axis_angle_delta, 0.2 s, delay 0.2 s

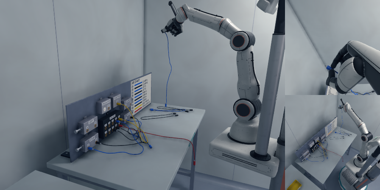R 743 -168 1501, 83 3 -56, 10 -99 8, 0, tips 25 52 155, 26 78 157, 9 64 88, -15 61 79, -32 60 72. Base. Camera -225 1230 1471, 62 -74 -26, -77 -64 1

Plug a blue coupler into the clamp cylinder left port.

position: -7.5 -0.2 -0.9; rotation: 0.61 0.61 -0.50 6.1; thumb: 0.5 1.8 -1.0; index: 0.3 -1.5 -0.9; middle: 0.0 0.0 0.0; ring: 0.0 0.0 0.0; little: 0.0 0.0 0.0
base: 0.0 0.0 0.0
